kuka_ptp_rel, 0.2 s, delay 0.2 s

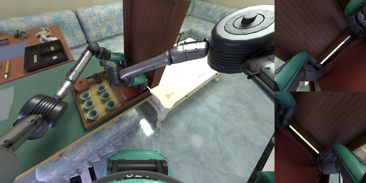R joints 110 2 -118 92 -115 99 -42, 514 -12 799, 11 -16 -98, 68 -71 19, 0, tips 15 40 125, 21 52 126, 4 50 126, -12 47 122, -28 49 110. L joints 61 19 -31 62 74 -67 -55, 668 88 798, 13 -20 -97, -39 89 -23, 0, tips 12 -45 124, 21 -55 127, 4 -58 124, -13 -49 121, -27 -51 109. Torso joints 180. Base. Head 0 42. Camera 170 0 1214, 59 0 -81, 0 -100 0

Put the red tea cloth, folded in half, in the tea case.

R: GRIP(24.2)
R: SET_thumb({thumb_x -0.4, thumb_y -5.9, thumb_z 0.7})
R: SET_index({index_x 0.3, index_y 6.2, index_z 0.5})
R: SET_middle({middle_x -0.2, middle_y 5.3, middle_z 0.1})
R: SET_ring({ring_x 0.8, ring_y 2.3, ring_z -0.7})
R: SET_little({little_x 1.1, little_y 2.2, little_z -0.8})
L: GRIP(25.0)
L: SET_thumb({thumb_x 0.1, thumb_y 8.1, thumb_z 0.3})
L: SET_index({index_x -0.4, index_y -6.6, index_z -0.2})
L: SET_middle({middle_x 0.0, middle_y -1.8, middle_z 0.8})
L: SET_ring({ring_x 0.0, ring_y -2.3, ring_z -0.4})
L: SET_little({little_x 0.5, little_y -3.4, little_z -0.4})
